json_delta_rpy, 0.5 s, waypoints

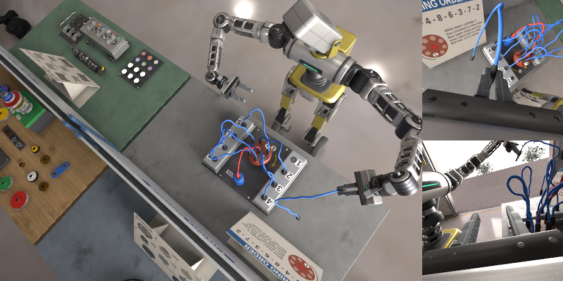R 356 -182 280, -7 100 5, 100 7 0, 51. L 532 396 439, 39 -54 -75, -70 -70 14, 10. Base. Camera 878 301 1539, -17 -34 -92, -64 75 -16

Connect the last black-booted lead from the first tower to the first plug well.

{"right": {"position": {"x": 0.0, "y": -0.1, "z": 0.1}}, "left": {"position": {"x": 29.6, "y": -3.6, "z": 125.3}, "rotation": {"roll": -24.9, "pitch": -17.4, "yaw": 12.9}, "grip": 0.00}}
